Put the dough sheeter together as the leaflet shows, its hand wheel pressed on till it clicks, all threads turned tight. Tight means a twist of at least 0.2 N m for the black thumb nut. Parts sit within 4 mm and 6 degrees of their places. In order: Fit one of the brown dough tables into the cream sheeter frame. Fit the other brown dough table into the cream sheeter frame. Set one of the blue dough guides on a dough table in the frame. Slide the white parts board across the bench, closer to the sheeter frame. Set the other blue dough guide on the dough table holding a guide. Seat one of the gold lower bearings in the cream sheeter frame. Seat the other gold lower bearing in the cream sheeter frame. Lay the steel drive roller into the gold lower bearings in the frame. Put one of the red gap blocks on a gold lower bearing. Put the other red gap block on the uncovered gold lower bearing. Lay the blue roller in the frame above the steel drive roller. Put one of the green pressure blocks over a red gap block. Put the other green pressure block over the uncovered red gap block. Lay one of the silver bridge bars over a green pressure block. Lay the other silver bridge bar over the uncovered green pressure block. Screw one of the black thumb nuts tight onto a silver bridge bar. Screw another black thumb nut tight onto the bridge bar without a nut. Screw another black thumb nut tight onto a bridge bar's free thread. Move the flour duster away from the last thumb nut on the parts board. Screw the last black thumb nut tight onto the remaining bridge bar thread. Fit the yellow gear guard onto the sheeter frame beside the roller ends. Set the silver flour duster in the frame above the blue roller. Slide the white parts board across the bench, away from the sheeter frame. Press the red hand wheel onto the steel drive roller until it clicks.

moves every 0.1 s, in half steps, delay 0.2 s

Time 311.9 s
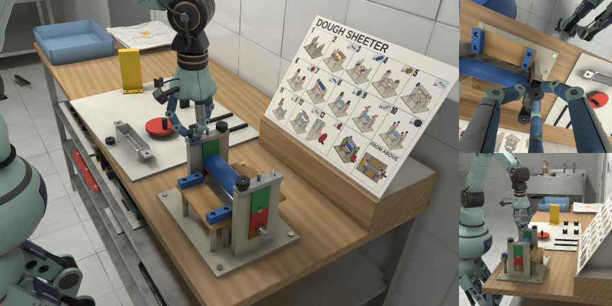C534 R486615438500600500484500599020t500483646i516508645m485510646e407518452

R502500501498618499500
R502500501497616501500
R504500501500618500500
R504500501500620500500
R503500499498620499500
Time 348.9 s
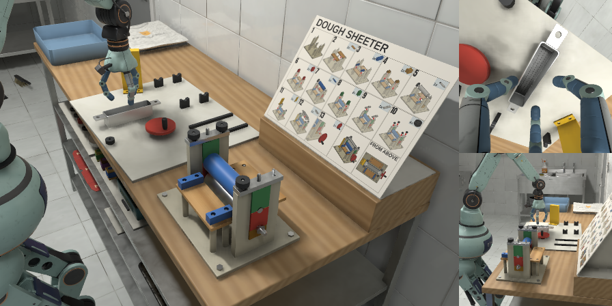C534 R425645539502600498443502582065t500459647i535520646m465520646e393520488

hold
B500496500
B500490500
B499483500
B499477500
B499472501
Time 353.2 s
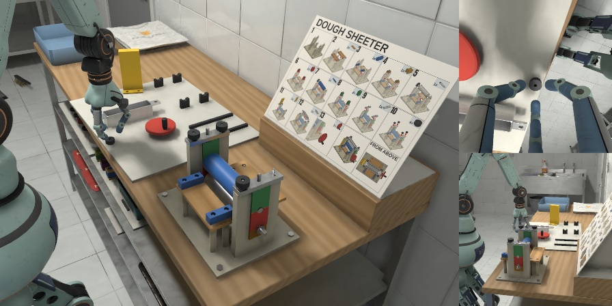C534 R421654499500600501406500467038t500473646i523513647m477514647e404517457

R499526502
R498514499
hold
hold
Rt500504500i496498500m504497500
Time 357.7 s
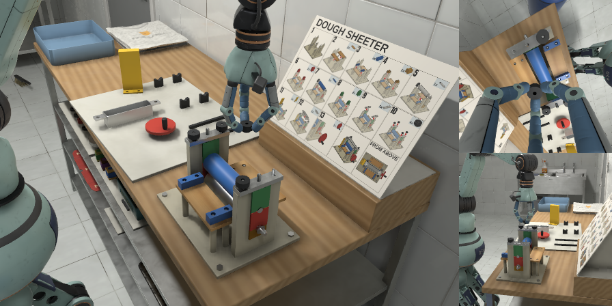C534 R517600416499600497409500542021t500481646i516509646m484509646e432523425

R535534464503498497500
R516540480503498499500
R505540493
R500526500
hold
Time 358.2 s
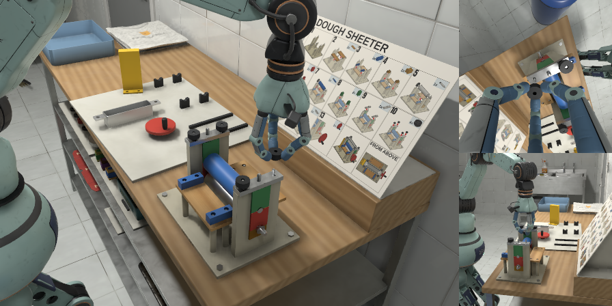C534 R525608407499600500410499543021t500481646i516509646m484509646e441531420

R500500500501498498500
hold
hold
hold
R500502500
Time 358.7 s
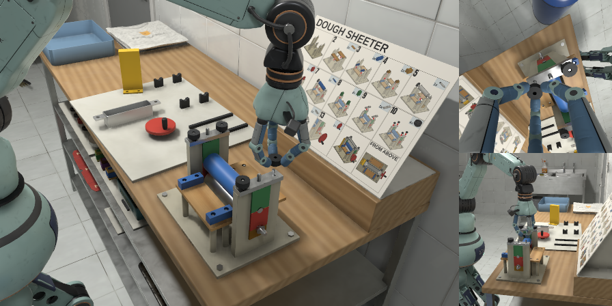C534 R525610407500600500409500542021t500481646i516509646m484509646e441530420

R500506500500502500500
R500510500
R500510500
R500510500
R500510500
R502510501
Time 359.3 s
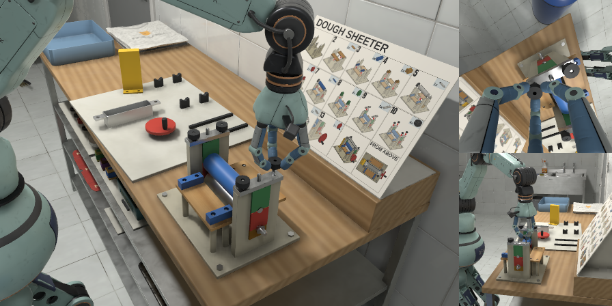C534 R525612407500600500410500543021t500481646i516509646m484509646e441531420

R502510501
R500510500
R500510500
R502508501
Ri491493495
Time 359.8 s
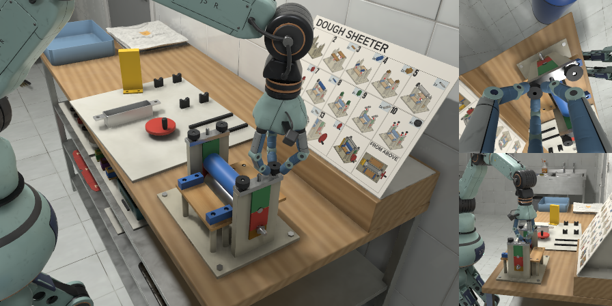C534 R525615407500600500410500543021t500481646i516509646m485509646e442531420

hold
hold
R503500499497550501500t500512495i485490492m515490491
R505498498497598501500t500514493i481488489m519488488
R505498498498616499500t500514493
R503498497499618497500i480489488m517486488
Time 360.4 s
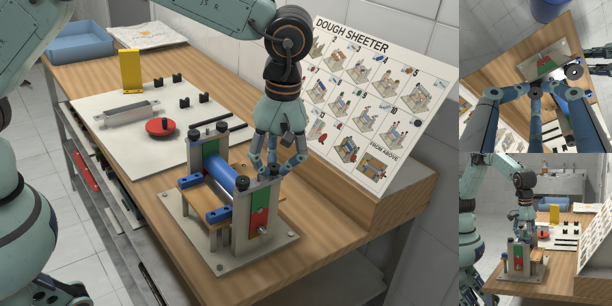C534 R525615407499600500423500564020t500482645i517508646m486510646e443532420

R503498499498618499500i479489488m516485489
R503498499500618500500
R503498497498620499500
R501498496498618499500
R501498498498618499500
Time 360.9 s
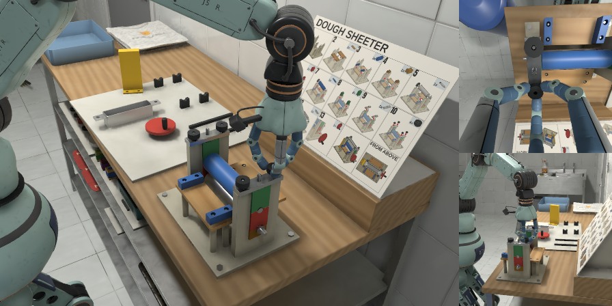C534 R526615407500600500522500597020t500482645i517508646m487510646e443532420

R501498498498618499500i479491488m515485489
R501498498498622499500
R501498498500620500500
R501498498500620500500
R501498498498618499500
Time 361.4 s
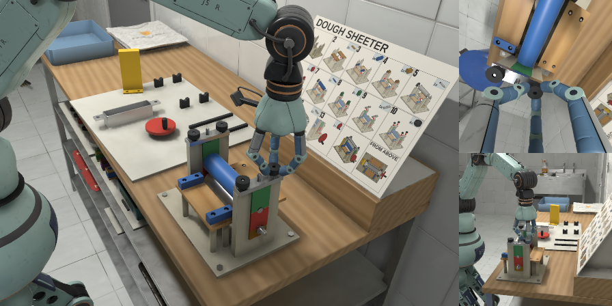C534 R526615407500600500597500523020t500481646i516508646m486509646e443532420

R500498500498618499500
R500498500498616499500
R502498501500618500500
R502498501500618500500
R502498501498618499500t500516493i482491490
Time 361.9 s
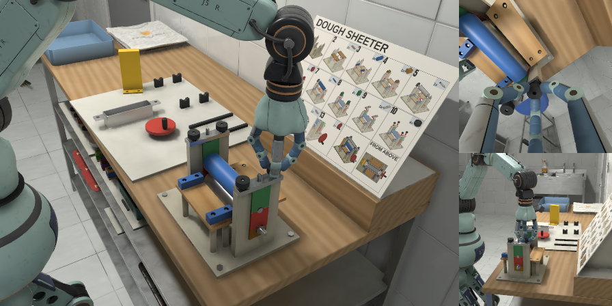C534 R526615407500600500556500417020t500481646i515508646m485508646e443532420

R502498501498620499500
R502498501498618499500
R502500501498618499500t500515493i484489490m519487488
R502500501498618499500
R502498501498618499500
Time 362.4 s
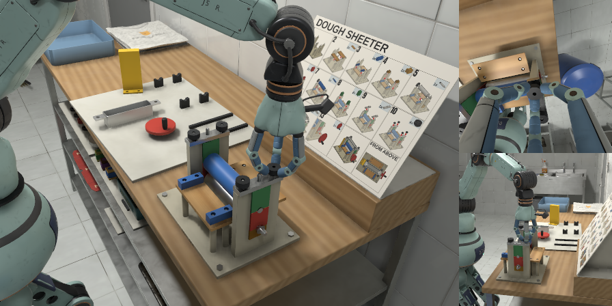C534 R526615407500600500461500408020t500482646i514509646m483508646e443532420

R504498501500618500500
R504500501498610499500
R504500501498568499500
R504498501500526500500
Ri483487489m520486487
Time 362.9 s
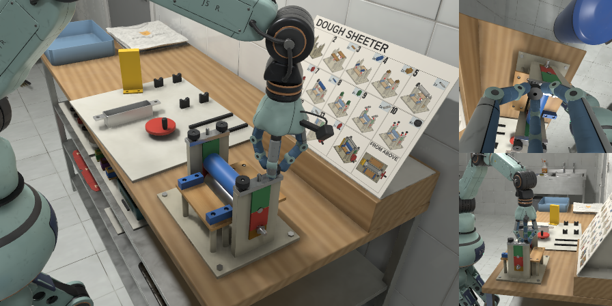C534 R525615407500600500401500487020t500482645i515509646m484509646e443532420

hold
R500500500500500500500
hold
R502500501
hold
R500500500500500500500
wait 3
Rt500513494i483489490m519487489
Rt500507497i492495496m509494495
Rt500499500i501500500m499500500
Rt500498500i502501500m498501500
Rt500498500i502501500m498501500
hold
hold
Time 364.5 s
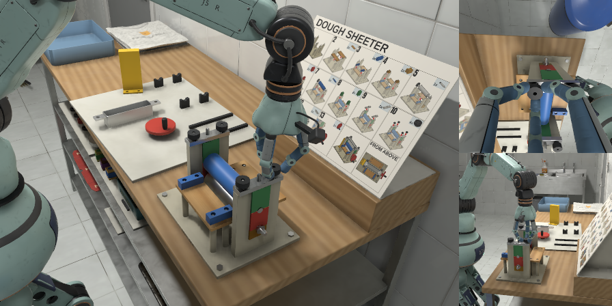C534 R525615407499600500400499493025t500479646i518510646m482510647e442532420

R502494501501468498500
R504486501501418498500
R502486501500390500500i501500500m499501500
R502492501500382500500
R500498500502382501500
R500500500502380501500t500499500i501501500
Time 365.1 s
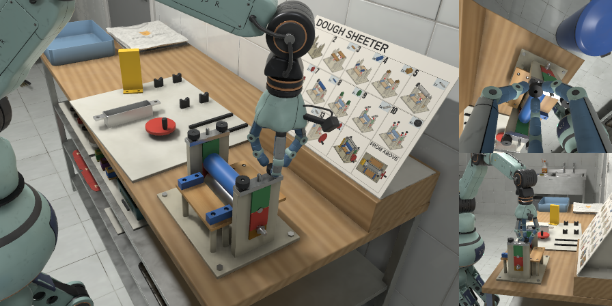C534 R526613407500600500422500437026t500479646i518510646m481511647e442531420

R501500498502380501500
R500500500502384501500t500498501
R500500500502382501500m499500500
R500500500503380499500
R500500500503380499500
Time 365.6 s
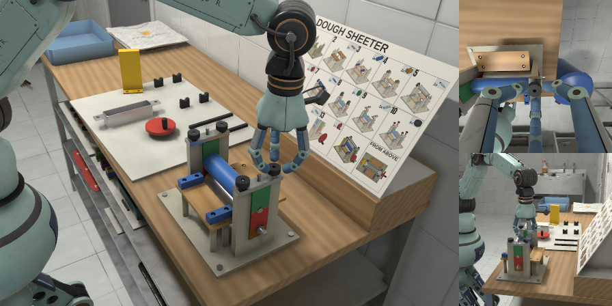C534 R526613407500600500522500402029t500478646i519511646m481511647e442532420

R500500500500382500500
R500500500500380500500
R500500500502380501500
R500500500502382501500
R500500500502382501500
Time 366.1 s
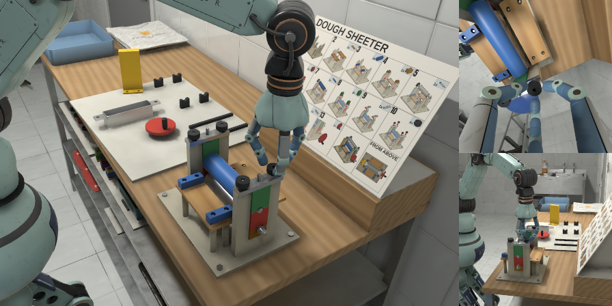C534 R526613407500600500599500489030t500477647i519511646m480511647e442531420

R500500500500382500500
R500500500500382500500
R500500500502384501500
R500500500502382501500
R500500500502380501500
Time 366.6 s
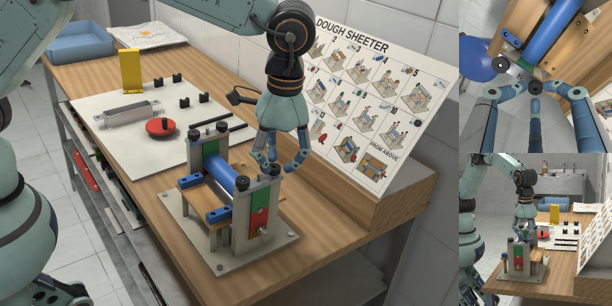C534 R526613407500600500564500577030t500477647i519511646m480511647e442531420

R500500500500382500500
R500500500501380498500
R500500500503384499500
R500506500502384501500
R500514500500382500500t500502500m501500500
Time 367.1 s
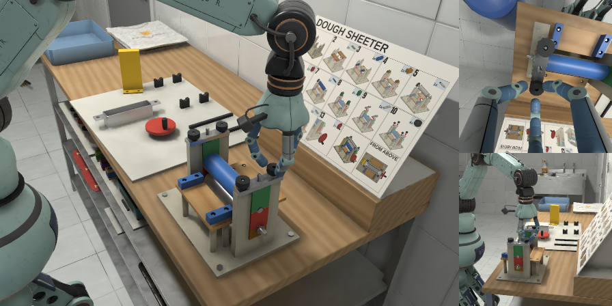C534 R526613407500600500458500591030t500477647i519511646m480511647e442531420

R500514500500412500500t500506500i496498500m504498500
R500506500500460500500
Rt500506500m504497500
Rt500501500i500499500m501500500
Rt500507497i492495496m509495496
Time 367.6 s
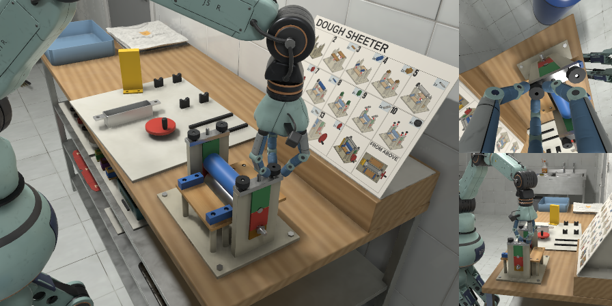C534 R526615407500600500408500539023t500482647i518510647m482510647e443532420

Rt500512493i485491491m516491491
Rt500512494i485491492m515492492
hold
R500500500500532500500t500510495
R500500500500580500500
R500500500498608499500m513492493
